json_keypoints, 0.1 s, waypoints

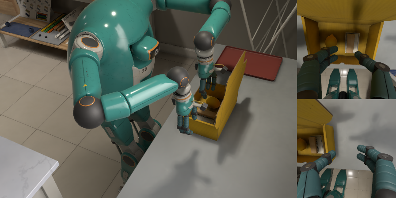R 436 -206 952, 14 13 -98, 2 -99 -13, 50, tips 0 -35 146, 12 33 147, -12 33 147. L 426 -10 948, 11 -1 -99, -1 -100 1, 39, tips 0 28 146, 12 -28 147, -12 -29 146. Base. Camera 748 -957 1835, -40 62 -68, 88 48 -8
{"right": {"points": [418.5, -221.3, 1070.0, 434.8, -170.7, 956.8, 436.5, -240.5, 947.8], "thumb": [0.0, -34.6, 145.9], "index": [11.5, 33.1, 146.7], "middle": [-11.5, 32.8, 146.8]}, "left": {"points": [413.2, -9.0, 1067.2, 425.9, -39.7, 948.1, 426.5, 19.7, 947.7], "thumb": [0.0, 28.2, 145.7], "index": [11.5, -27.8, 147.0], "middle": [-11.5, -28.9, 146.4]}, "base": [0.0, 0.0, 0.000]}

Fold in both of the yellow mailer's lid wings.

{"right": {"points": [417.4, -219.8, 1069.8, 434.5, -170.6, 956.1, 436.2, -240.6, 947.9], "thumb": [0.0, -34.5, 146.0], "index": [11.5, 33.4, 147.0], "middle": [-11.5, 33.0, 147.1]}, "left": {"points": [412.6, -5.0, 1075.3, 424.3, -35.7, 956.0, 425.5, 24.3, 955.8], "thumb": [0.0, 29.6, 145.6], "middle": [-11.5, -28.0, 147.2]}, "base": [-0.4, -0.1, 0.000]}
